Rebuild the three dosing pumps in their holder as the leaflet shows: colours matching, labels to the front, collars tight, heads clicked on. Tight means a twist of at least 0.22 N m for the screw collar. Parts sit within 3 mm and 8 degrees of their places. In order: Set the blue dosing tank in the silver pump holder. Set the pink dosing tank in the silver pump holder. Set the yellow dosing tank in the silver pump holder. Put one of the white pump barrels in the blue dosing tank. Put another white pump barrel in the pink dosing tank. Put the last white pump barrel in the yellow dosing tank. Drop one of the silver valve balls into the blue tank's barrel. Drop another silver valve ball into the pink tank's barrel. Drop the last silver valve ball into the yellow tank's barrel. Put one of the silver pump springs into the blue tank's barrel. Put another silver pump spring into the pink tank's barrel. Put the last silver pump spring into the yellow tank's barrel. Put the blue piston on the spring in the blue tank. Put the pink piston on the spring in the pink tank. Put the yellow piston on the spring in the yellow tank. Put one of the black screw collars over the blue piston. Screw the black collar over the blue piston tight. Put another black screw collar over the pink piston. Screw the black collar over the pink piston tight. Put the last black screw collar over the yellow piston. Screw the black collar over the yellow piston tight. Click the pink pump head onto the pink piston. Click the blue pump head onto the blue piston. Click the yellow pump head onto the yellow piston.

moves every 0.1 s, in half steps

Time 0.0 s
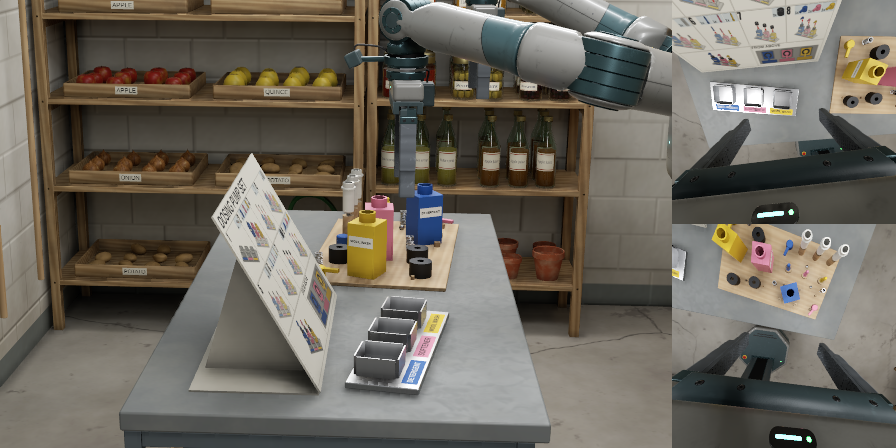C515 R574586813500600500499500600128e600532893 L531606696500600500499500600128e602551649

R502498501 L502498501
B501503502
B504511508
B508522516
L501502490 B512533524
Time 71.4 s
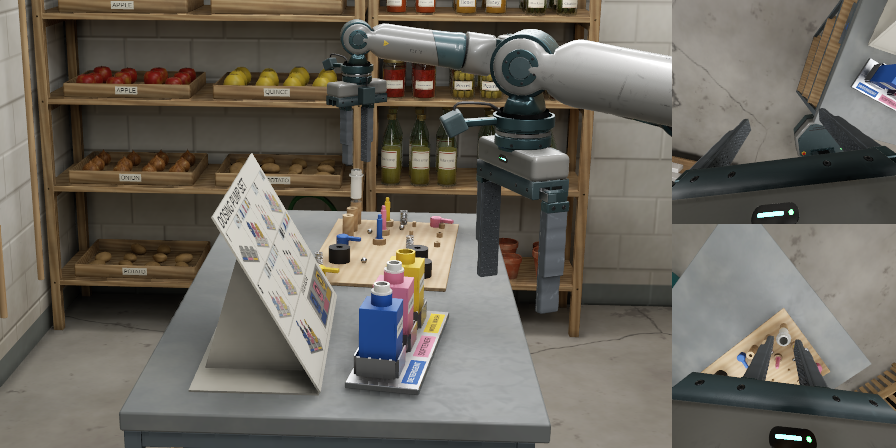C515 R513630849500600500581500559038e598573845 L558606566500600500463500593128e641551548

R503496497
R502496494
hold
hold
hold
R503504500
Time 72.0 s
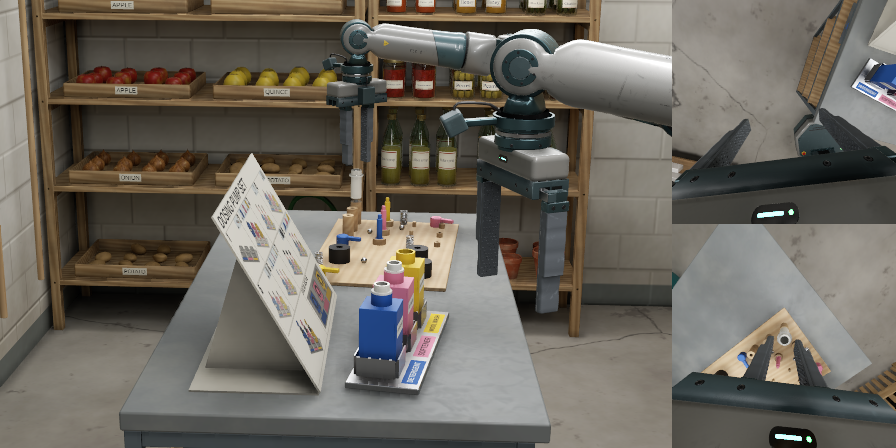C515 R513630848500600500581500559038e598573845 L558606566500600500463500593128e641551548

R503512500
R504520501
R504524501
R503524500
R501520498
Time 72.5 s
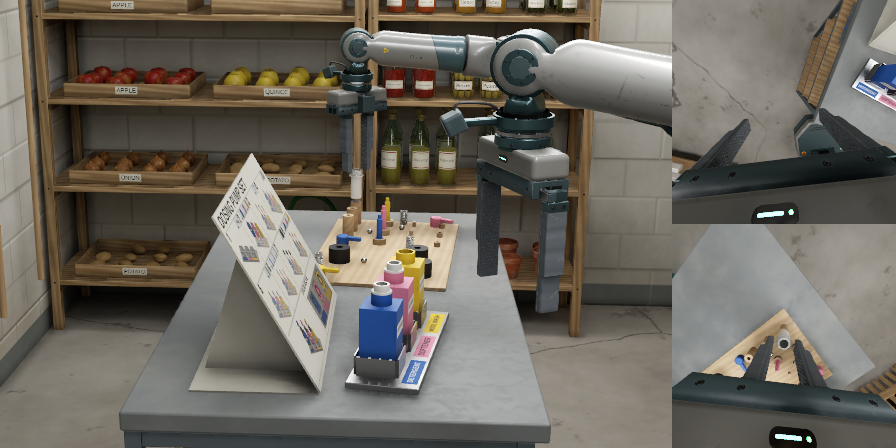C515 R513634849500600500581500559038e598574845 L558606566500600500463500593128e641551548

hold
hold
R504498498
R504498498500500500462
hold
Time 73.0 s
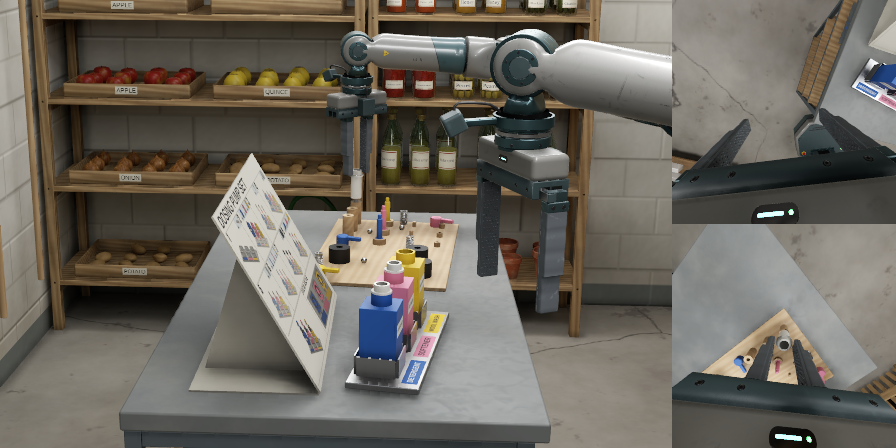C515 R513636848500600500581500559022e598574845 L558606566500600500463500593128e641551548

hold
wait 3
R503478500
R503454500
R501414498
R503390490
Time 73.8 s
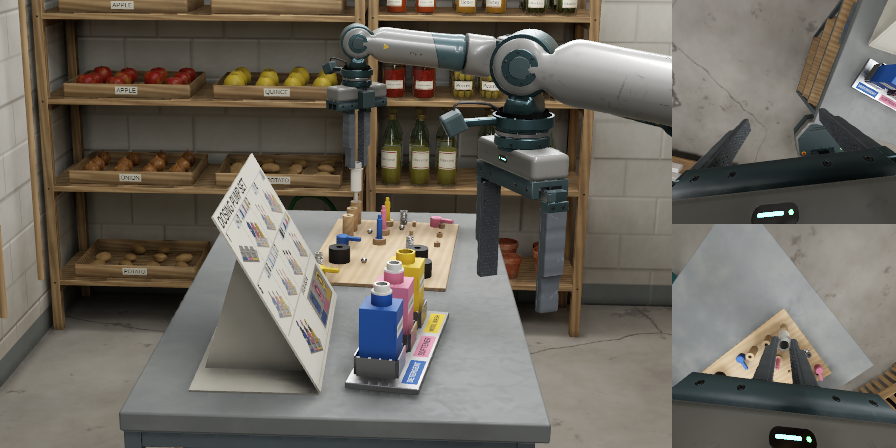C515 R513630849500600500581500559022e598573845 L558606566500600500463500593128e641551548

R507396454
R513420412
R519450380
R519466365
R521476359
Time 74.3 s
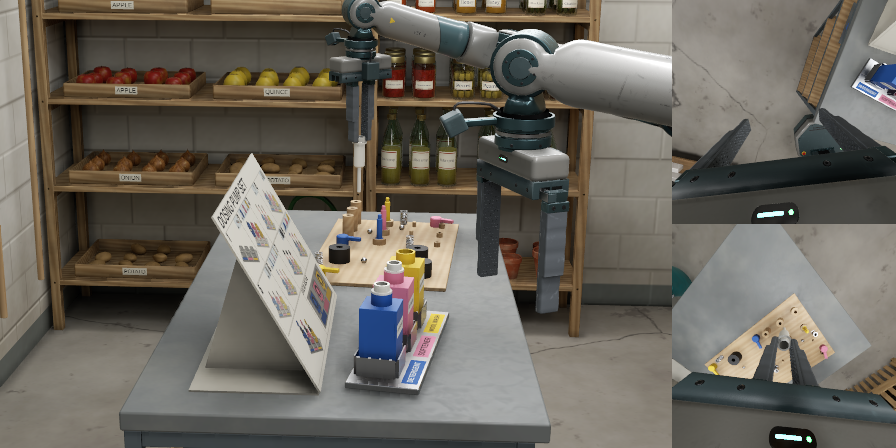C515 R515615832500600501581500559022e596571844 L558606566500600500463500593128e641551548

R521480356
R521482356
R521482356e465480476
R521482356
R522480355
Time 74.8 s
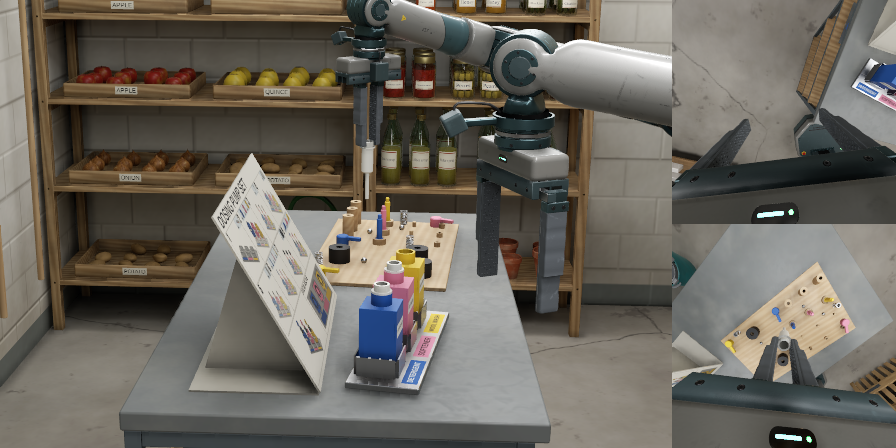C515 R519611802500600501581500559022e591568841 L558606566500600500463500593128e641551548

R522482355
R520482355
R520482355
R520482355e434468442
R521482356
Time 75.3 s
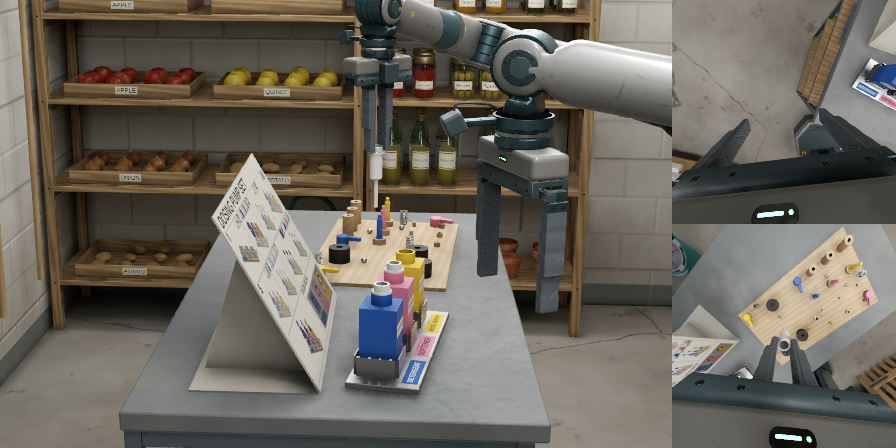C515 R522607772500600501581500559022e579563832 L558606566500600500463500593128e641551548

R521482356
R521480356
R520482358
R520480358e432466410
R521482359e436460402
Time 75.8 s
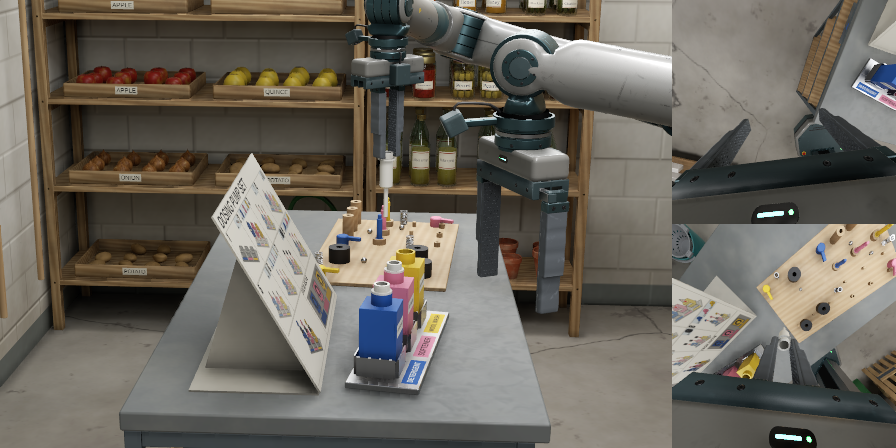C515 R526604742500600500581499559022e565557815 L558606566500600500463500593128e641551548

R521480359
R521480359
R519480359
R519482359
R519488368e457474383
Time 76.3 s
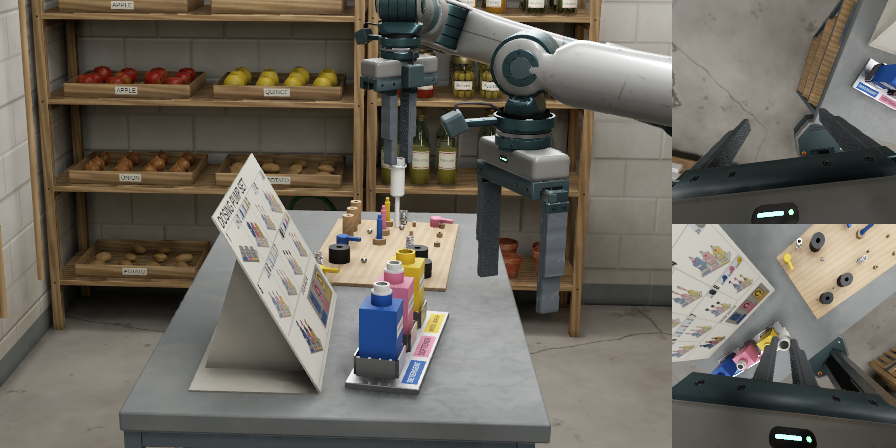C515 R530600716500600500581499559022e553549793 L558606566500600500463500593128e641551548

R517496379e466476394
R515506411e476488420
R509514442
hold
hold
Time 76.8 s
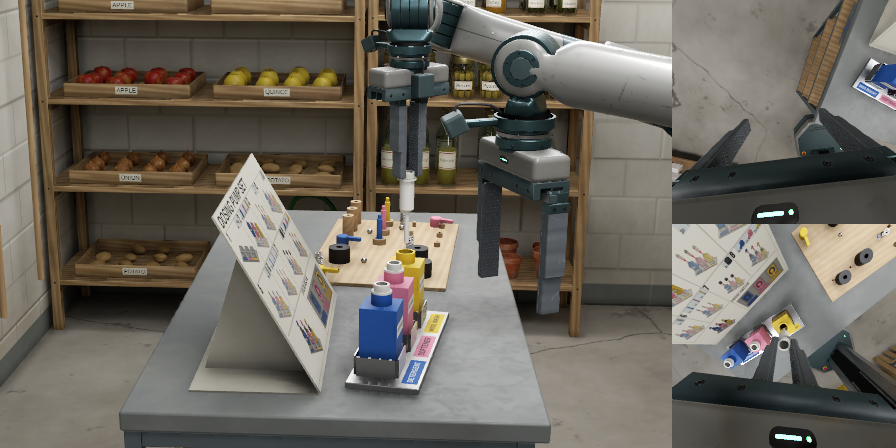C515 R533601694500600500581499559022e548546777 L558606566500600500463500593128e641551547

R503500500
hold
hold
R502498501
hold
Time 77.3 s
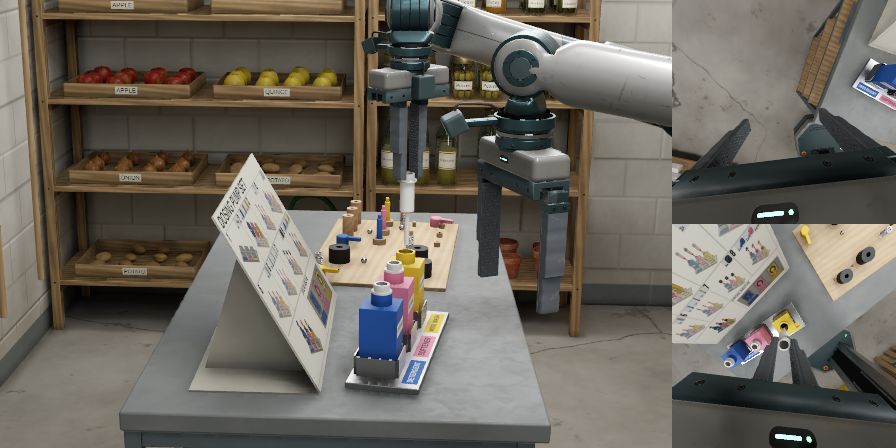C515 R533602694500600500581500559022e548547777 L558606566500600500463500593128e641551547

hold
R501500506
hold
hold
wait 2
R502510501
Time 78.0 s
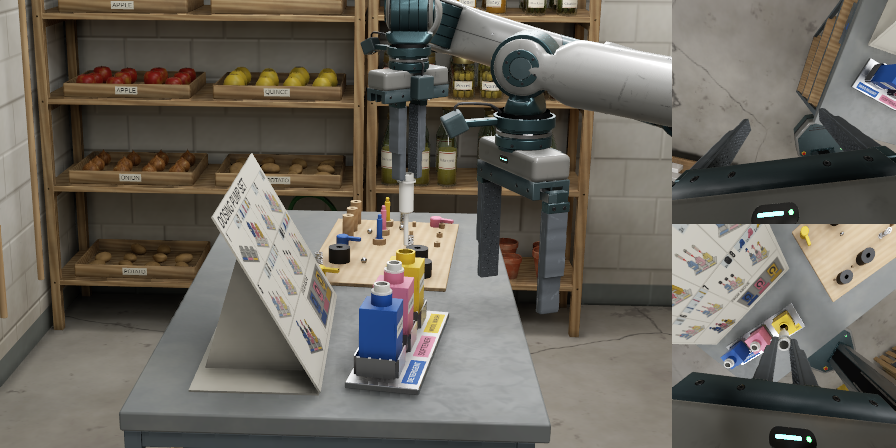C515 R532602695500600500581500559022e548547778 L558606566500600500463500593128e641551547

R503524500
R504550501
R503566503
R502572501
R502566501
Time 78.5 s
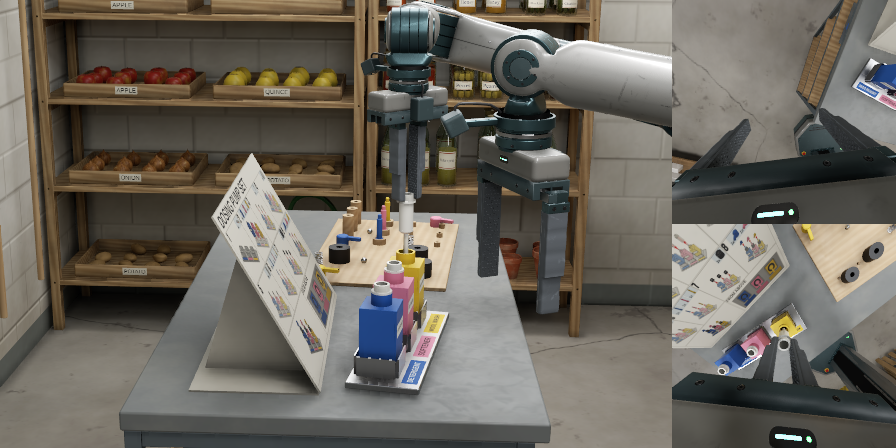C515 R532610695500600500581500559022e547552778 L558606566500600500463500593128e641551547

R502554501
R503546503
R502544501
R503548500
R503552500e495522496
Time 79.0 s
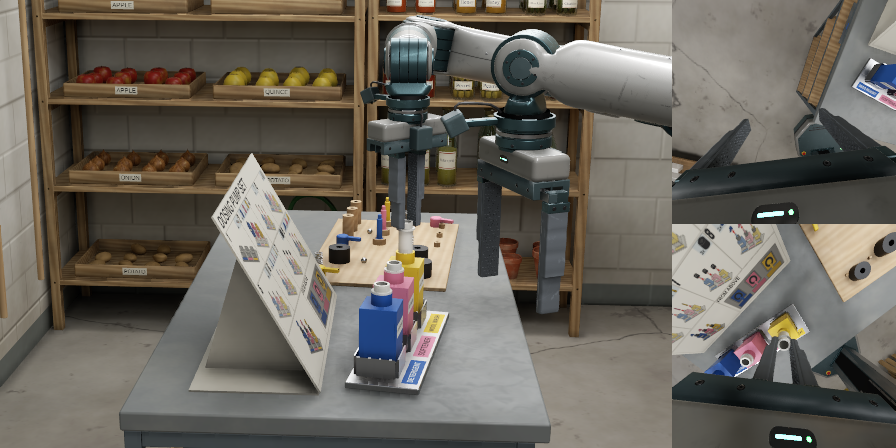C515 R532623695500600500581500559022e546558779 L558606566500600500463500593128e641551547

R502550501
R503540503
R503528503
R502516501
hold
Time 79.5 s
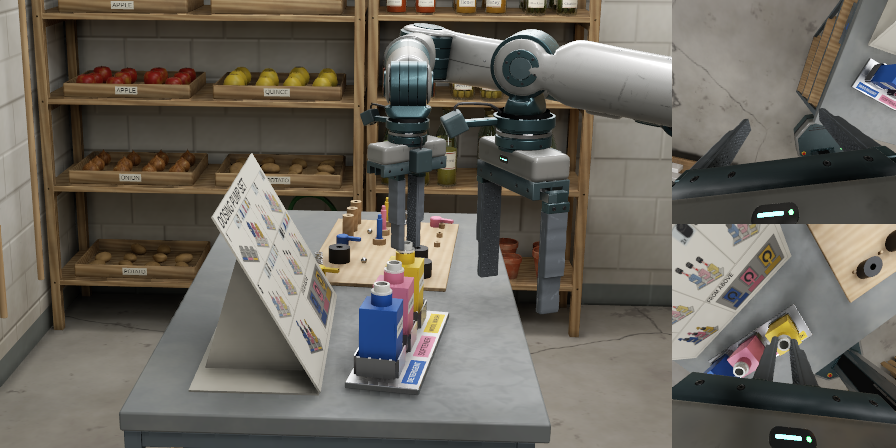C515 R532631695500600500581500559022e545562779 L558606566500600500463500593128e641551547

hold
R502500501500500500516
hold
hold
hold
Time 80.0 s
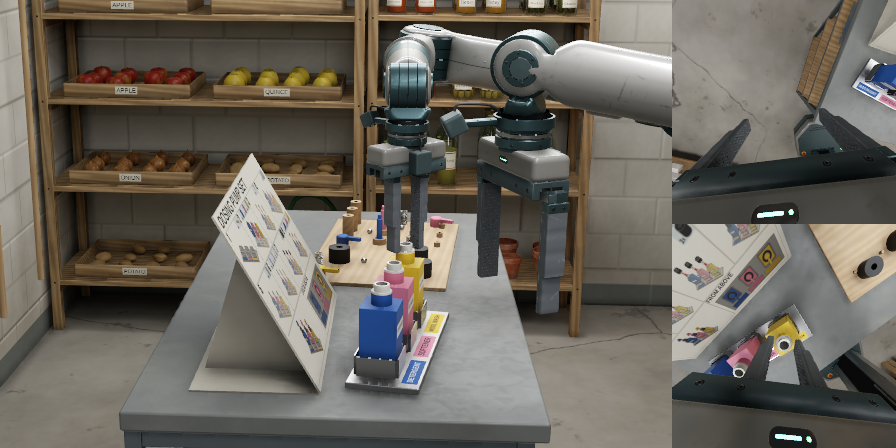C515 R532632695500600500581500559038e545562779 L558606566500600500463500593128e641551548

R504494501
R503480503
R501466508
R494462542500494500500
R487470578500488500486
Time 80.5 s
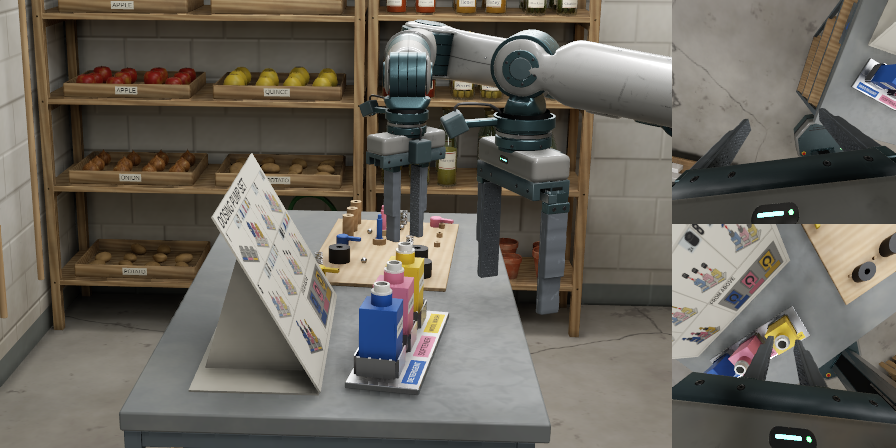C515 R532627698500600500580500560037e546560781 L558606566500600500463500593128e641551548

R480492611500484500500
R479512625500482500500
R478528630500482500500e545526602
R479534628500482500500e549526598
R479536628502482501500e552522593
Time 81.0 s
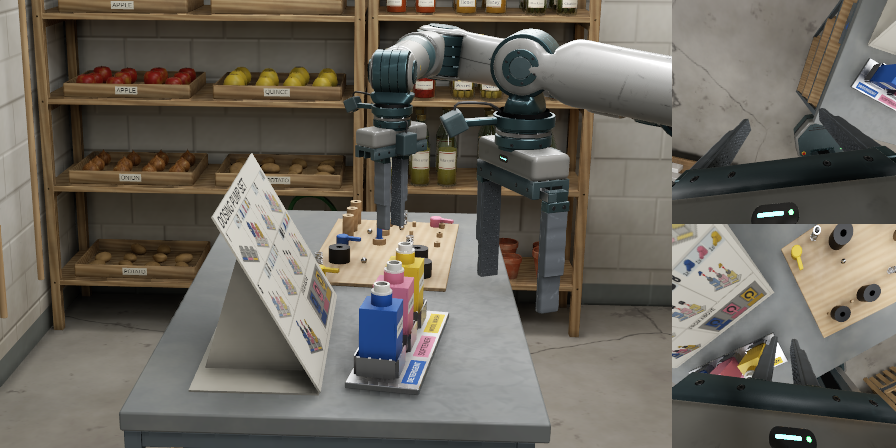C515 R527631724500600499572500570024e555564802 L558606566500600500463500593128e641551548

R479536628502482501500
R480536630502482501500
R480536630500482500500
R479536628500482500500
R479536628500480500500
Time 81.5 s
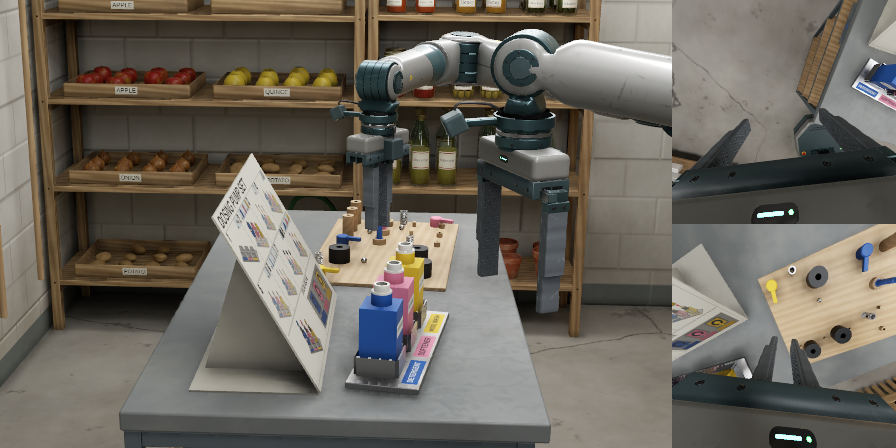C515 R522639751500600499561501579024e567569821 L558606566500600500463500593128e641551548

R479538625502480501500
R480544621502482501500
R483552608502484501500
R486558592502488501500e532514527
R490552562502492501500e520510514
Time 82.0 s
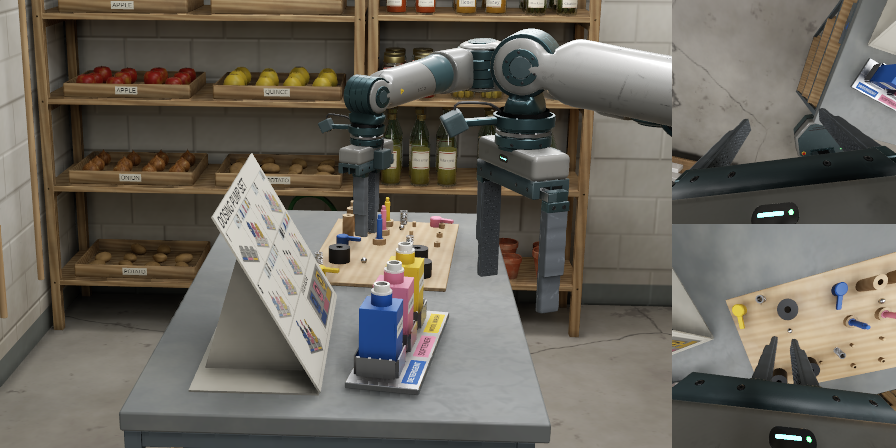C515 R517650774500600499551500586024e579574832 L558606566500600500463500593128e641551548

R497542534e505508507
R501524514e497506500
Re495504496
hold
hold
hold
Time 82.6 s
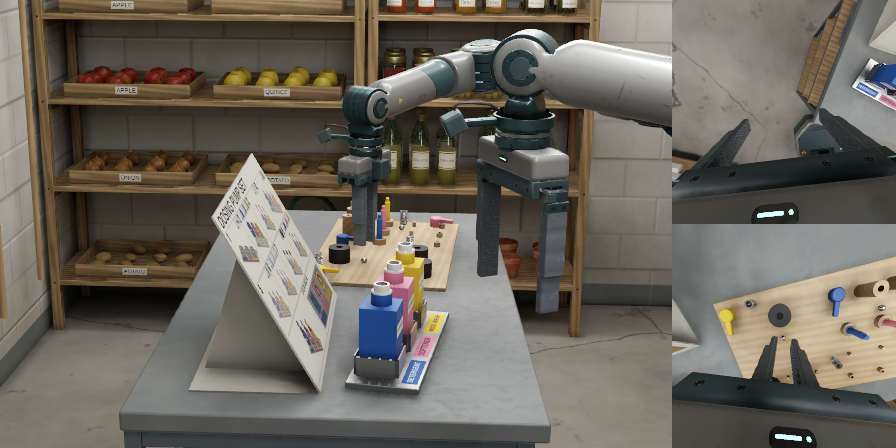C515 R517654777500600500551500586024e580575833 L558606566500600500463500593128e641551548

hold
R503496497
R502496494
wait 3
R503498500
hold
R503500500
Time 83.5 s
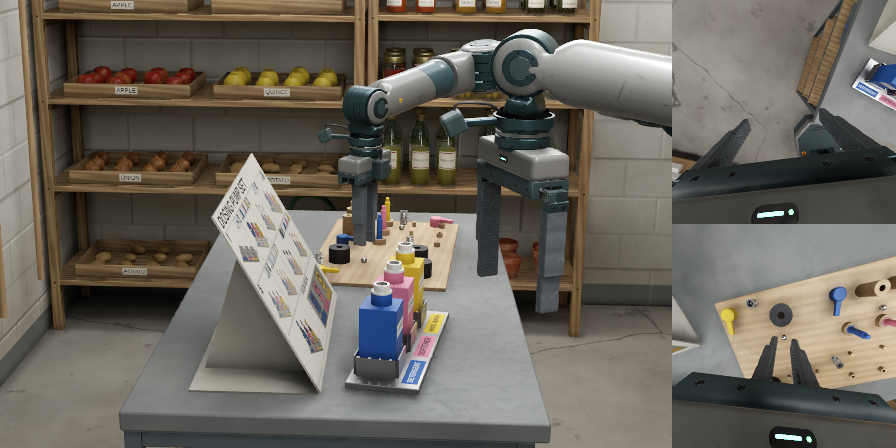C515 R517654776500600500551500586024e580575833 L558606566500600500463500593128e641551548

R503512500
R503524500
R503536500
R501540498
R501536498
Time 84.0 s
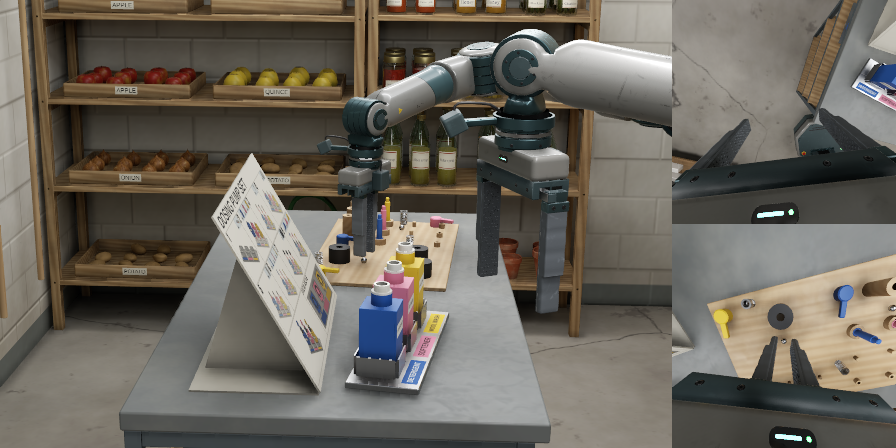C515 R517660776500600500551500586024e579576833 L558606566500600500463500593128e641551548

R503528500
R503516500
hold
hold
hold
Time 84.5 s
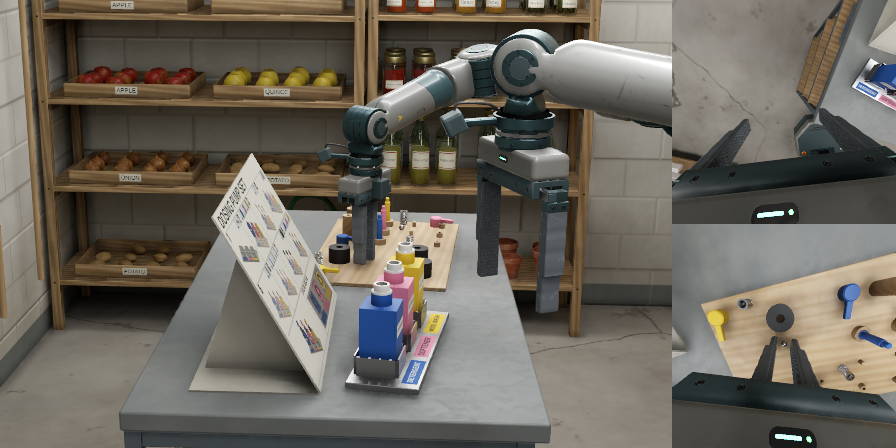C515 R517663776500600500551500586024e579577832 L558606566500600500463500593128e641551548

R503498500500500500476
hold
hold
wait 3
R503478497
R502456491
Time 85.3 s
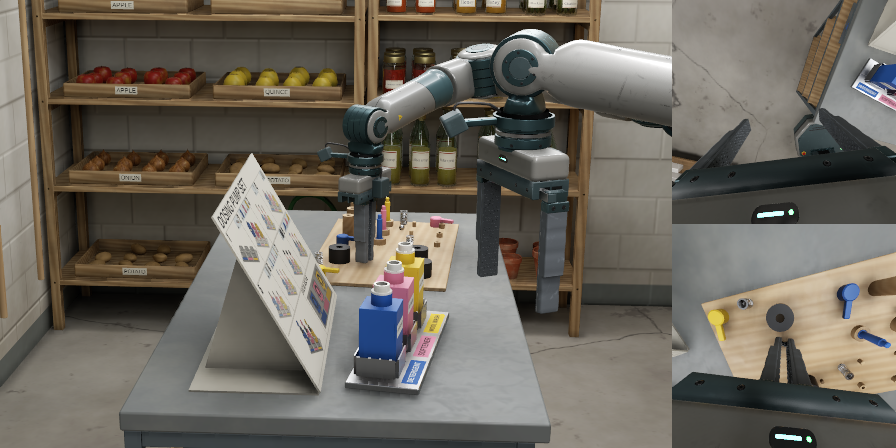C515 R517663776500600500551500586010e579577832 L558606566500600500463500593128e641551548

R502424470
R504406446e475474477
R505404416e457470461
R506414393e443470447
R506432377e433474434
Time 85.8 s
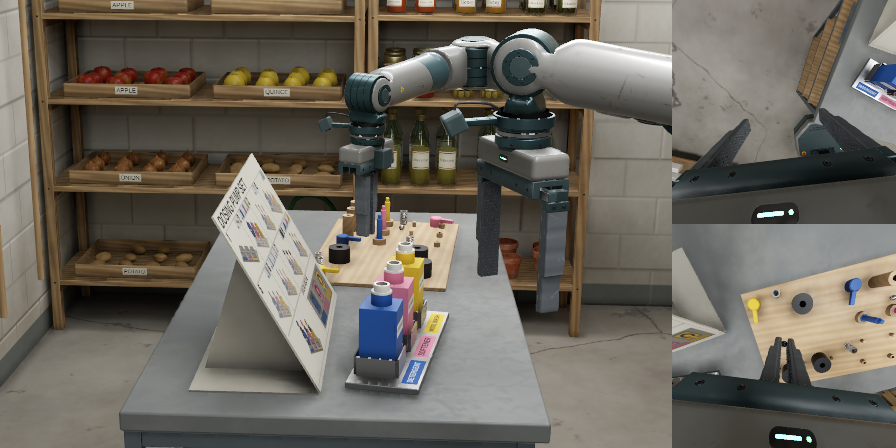C515 R517645762500600500551500586010e574573828 L558606566500600500463500593128e641551547

R505446369e426478420
R506456365e425474412
R508462363
R508466363
R506470362
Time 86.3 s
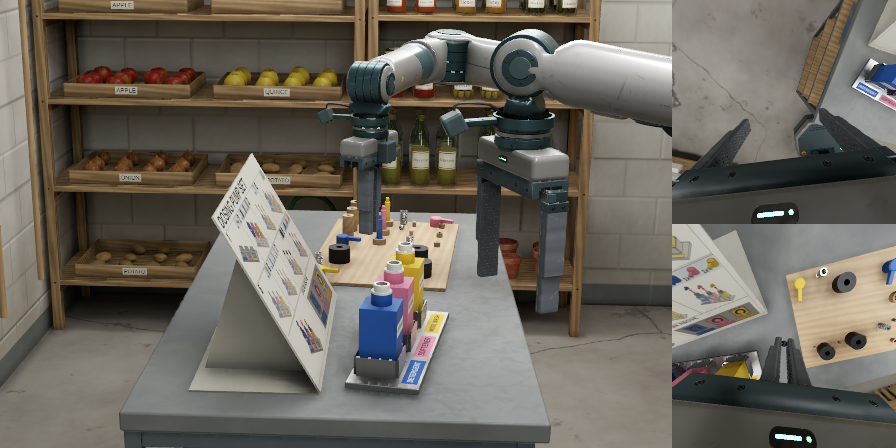C515 R518636733500600500551500586010e560567811 L558606566500600500463500593128e641551548

R507470360
R506470359
R507470360
R506470362e452480377
R506470362e459478374
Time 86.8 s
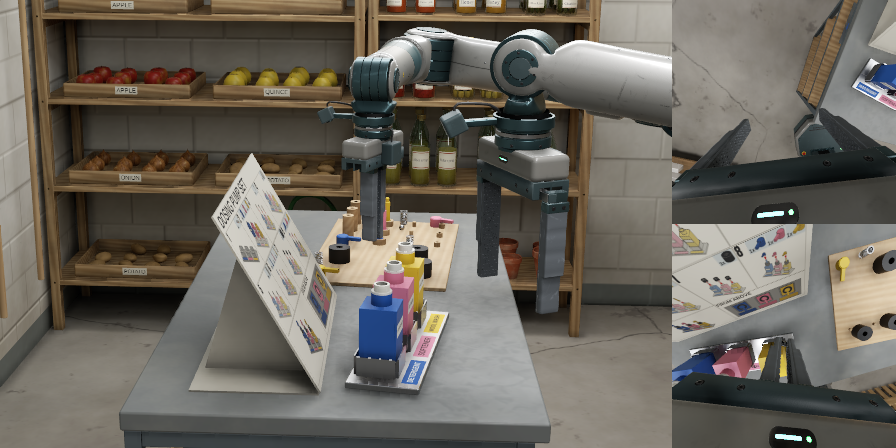C515 R519630704500600500551499586010e548564787 L558606566500600500463500593128e641551548

R506470362e466476372
R506472362
R506472362
R506470362
R506470362
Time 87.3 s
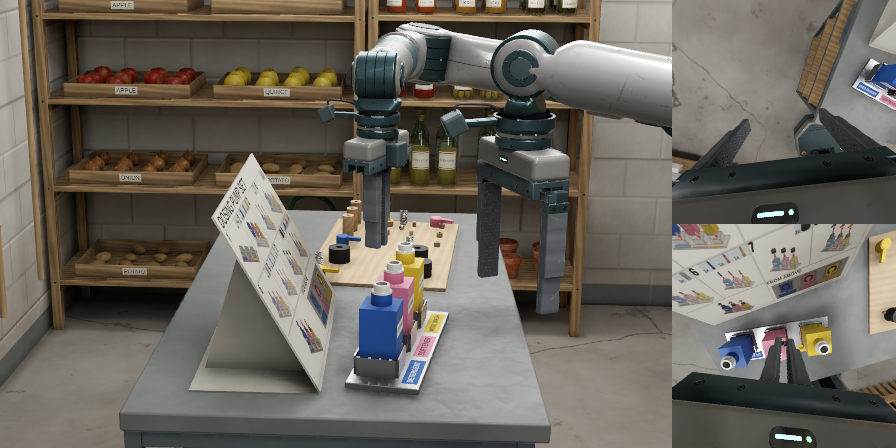C515 R520625677501600500551499586010e542559760 L558606566500600500463500593128e641551547

R506472362
R508476363
R505490372
R507504386
R504520420
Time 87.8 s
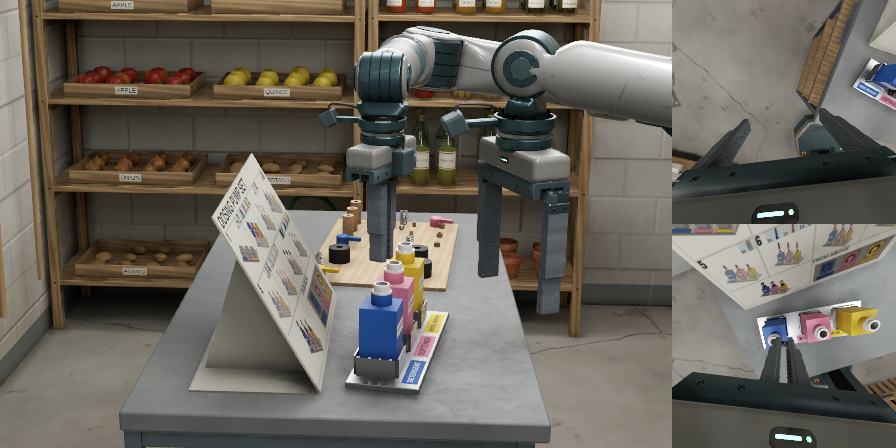C515 R521622649501600501551499586010e543558731 L558606566500600500463500593128e641551547

R503526456
R500522484
hold
R502502501
hold
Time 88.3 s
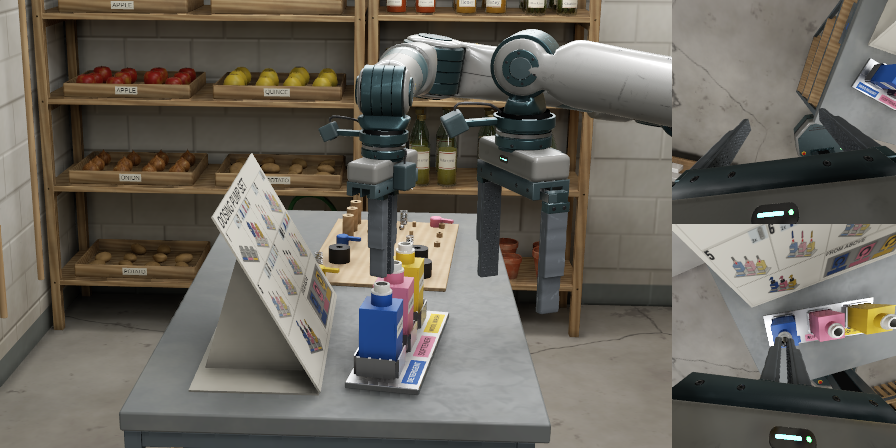C515 R521626643500600500551500586010e544560726 L558606566500600500463500593128e641551547

hold
hold
hold
hold
R501498508
hold
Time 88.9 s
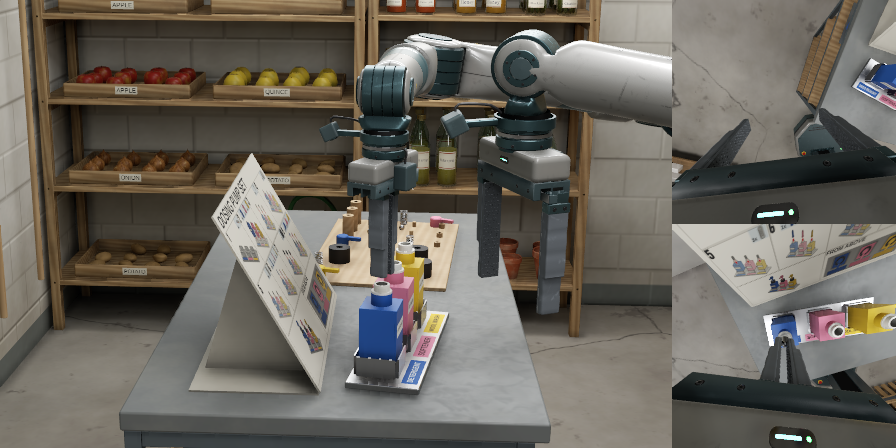C515 R521626643500600500551500586010e544560726 L558606566500600500463500593128e641551547

hold
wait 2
R502504504
R502512504
R502516504
R500516503
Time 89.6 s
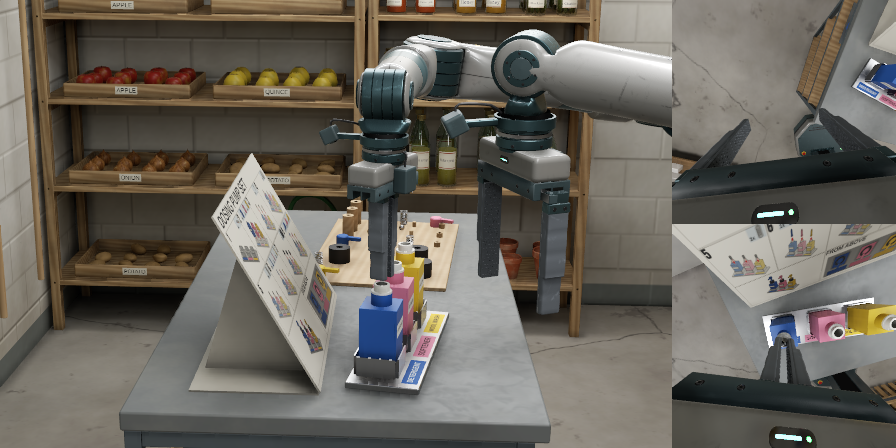C515 R521628644500600500551500586010e544561726 L558606566500600500463500593128e641551547

R500510503
R502506504500500500514
hold
hold
hold
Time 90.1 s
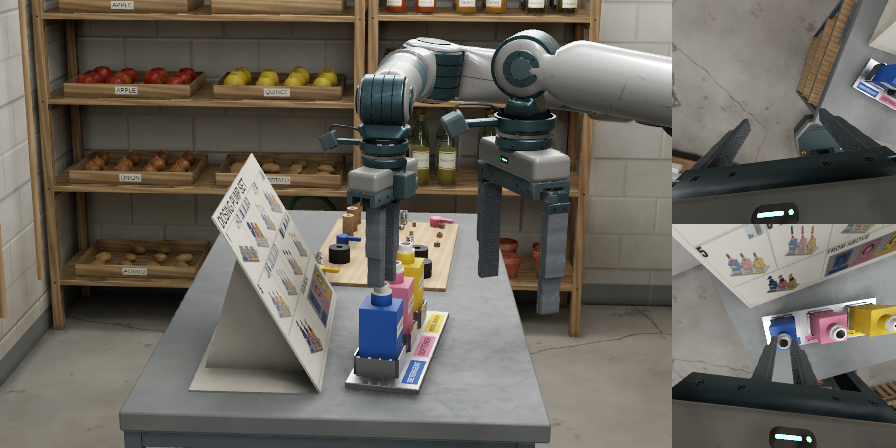C515 R521629644500600500551500586024e544562726 L558606566500600500463500593128e641551547

hold
hold
hold
hold
R502478507
R503460515e502476507
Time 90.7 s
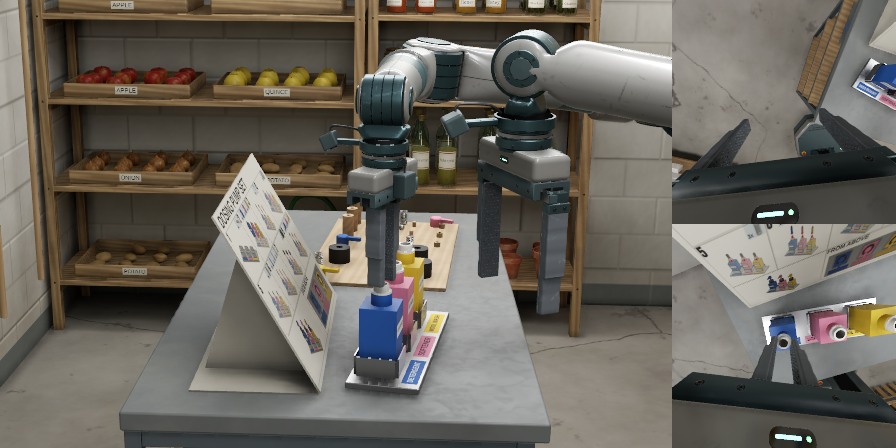C515 R521629644500600500551500586024e544562726 L558606566500600500463500593128e641551547

R506444549500502500500
R509442586500504500500
R512458620500506500500
R514478636
R515496645500506500500
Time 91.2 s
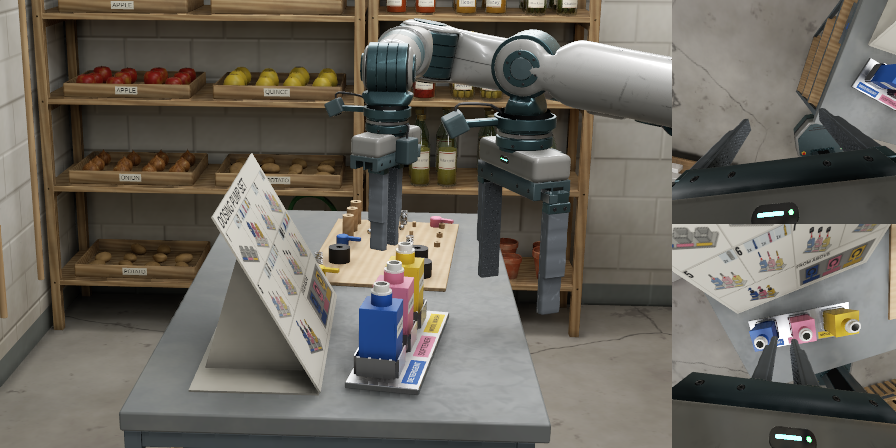C515 R523619661499600500553501585024e542556744 L558606566500600500463500593128e641551547

R515506645501506498500
R516512643501506498500
R516514643501506498500e518512632
R517514645500506497500e524512630
R517514645500508497500e533510632
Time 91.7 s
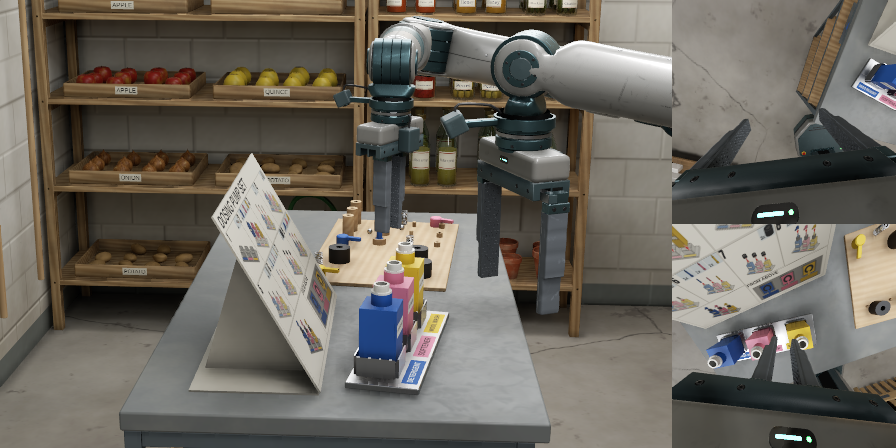C515 R525621687499600500556501583024e545557774 L558606566500600500463500593128e641551547

R517514645501508498500e538516626
R516514643501508498500e545520624
R516514643501506498500e552522622
R514514642501506498500
R517514642501506498500
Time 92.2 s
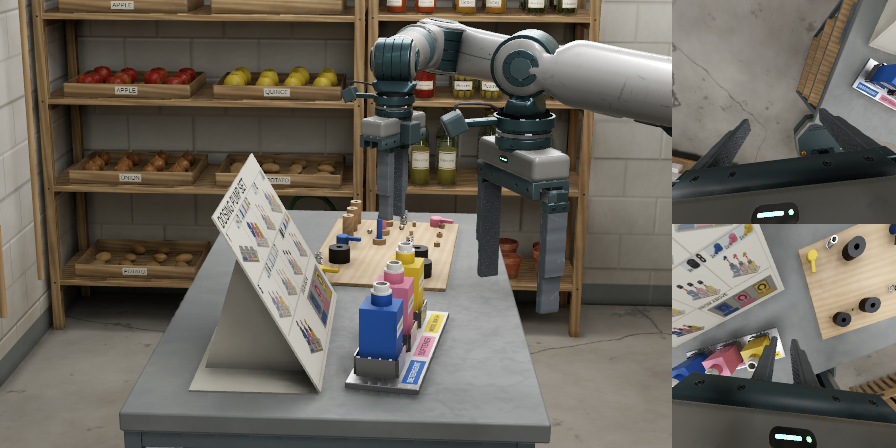C515 R528625721500600499561501580024e555561802 L558606566500600500463500593128e641551548

R517512642501506498500
R517512642501506498500
R516512641502508501500
R516514641502508501500
R516514641502508501500
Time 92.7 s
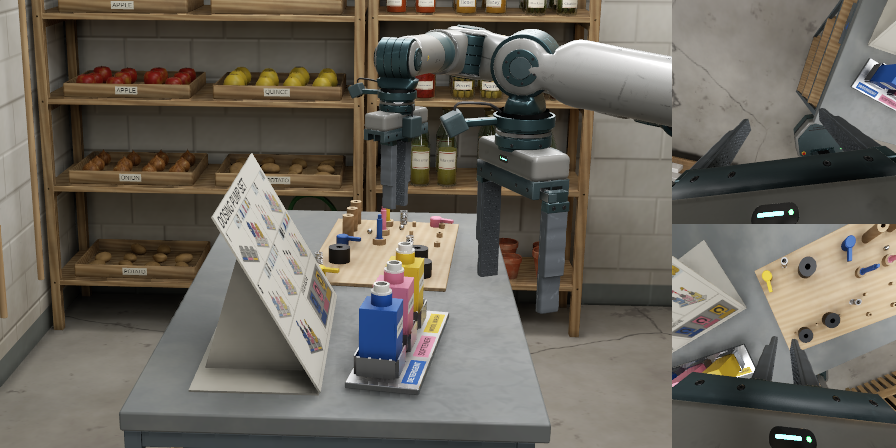C515 R530628750500600499564501576024e572567825 L558606566500600500463500593128e641551548

R516514641501506498500
R516514641501506498500
R516512641501506498500
R517512642502508501500
R517512642502508501500
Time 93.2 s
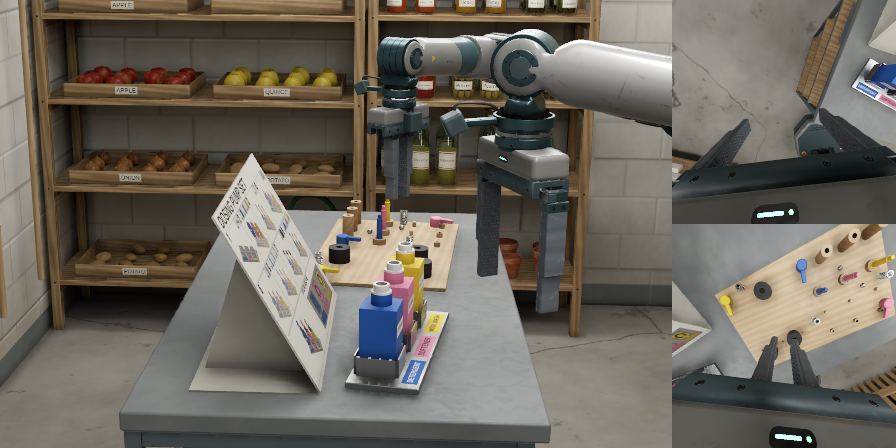C515 R533631780500600499568501573024e592572842 L558606566500600500463500593128e641551548

R517514642
R517514639501506498500
R515516638503506500500
R515522638503508500500e569520526 Le496502502
R515532635502508501500
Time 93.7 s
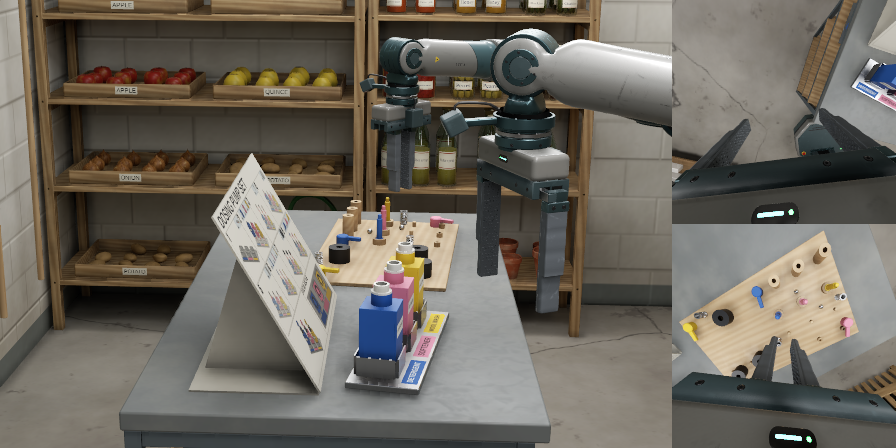C515 R535635807500600499571500570024e610576851 L558606566500600500463500593128e640551548

R515548629
R515564619502506501500
R513582597
R509588570
R506578539502502501500
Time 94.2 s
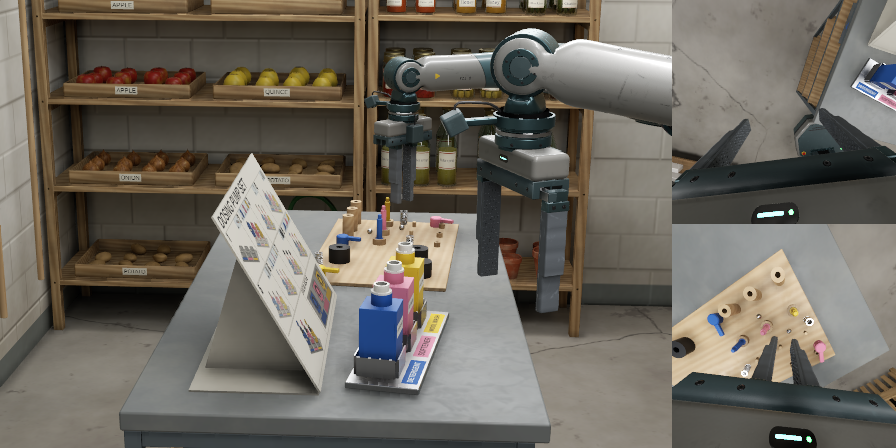C515 R537647832500600499574500567024e620579854 L558606566500600500463500593128e640551548

R505558519
hold
R504512501
hold
hold
